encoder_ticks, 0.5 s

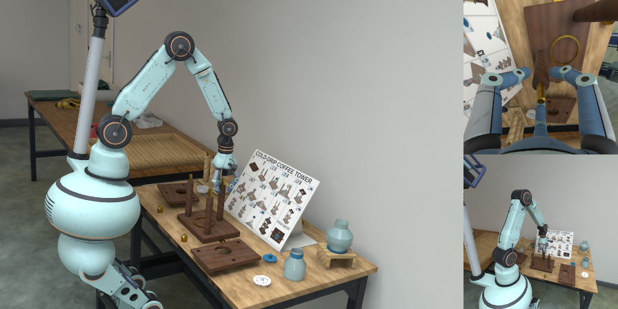R joints 18 20 122 5 29 -166, 362 -129 165, 0 -1 -100, -80 60 -1, 37, tips 0 -27 146, 22 13 147, -23 13 147. Torso joints 248. Base. Camera -547 -1575 839, 52 80 -30, 85 -52 9
2257,2276,3441,2111,2374,158,37,0,-27,146,22,13,147,-23,13,147,248,0,0,2048

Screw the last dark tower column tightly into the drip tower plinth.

2257,2277,3442,2111,2372,151,8,0,-15,146,13,8,147,-13,7,147,248,0,0,2048
